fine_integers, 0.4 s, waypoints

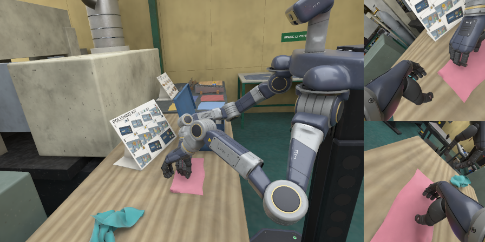R 518 6 29, 0 1 -100, -4 100 1, 59, tips 15 10 125, 21 83 125, 4 84 125, -12 84 122, -28 86 109. L 525 182 128, 0 0 -100, -96 27 0, 52, tips 15 -13 124, 21 -80 125, 4 -81 125, -12 -81 122, -27 -83 110. Base. Camera 363 849 603, 18 -92 -35, -98 -17 -8
51846,565,2913,578,-31363,-232,5871,1516,980,12451,2081,8341,12531,394,8360,12514,-1211,8388,12197,-2758,8573,10911,52471,18190,12762,18955,-25029,-18,5205,1546,-1340,12407,2070,-8026,12538,407,-8064,12529,-1236,-8082,12172,-2733,-8296,10961,0,0,0

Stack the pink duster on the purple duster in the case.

51954,433,1602,583,-31457,-120,5920,1523,989,12453,2078,8347,12528,395,8360,12533,-1208,8400,12196,-2769,8509,10970,52478,18195,12758,18956,-25031,-20,5203,1538,-1338,12402,2076,-8072,12561,407,-8109,12503,-1232,-8088,12168,-2727,-8315,10957,-2,9,0
